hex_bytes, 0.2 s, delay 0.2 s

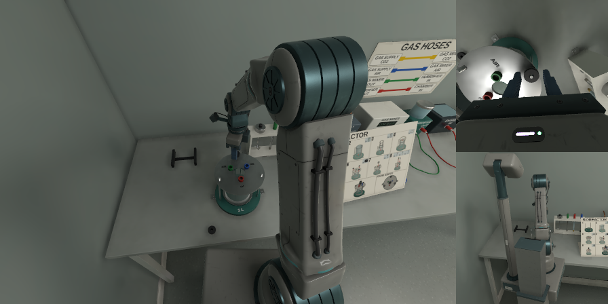R 32 549 497, 1 100 1, 30 -1 95, 42. Base. Camera 734, 0 74 67, 100 0 0

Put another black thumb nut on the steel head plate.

79874B6128008008009DE800800800
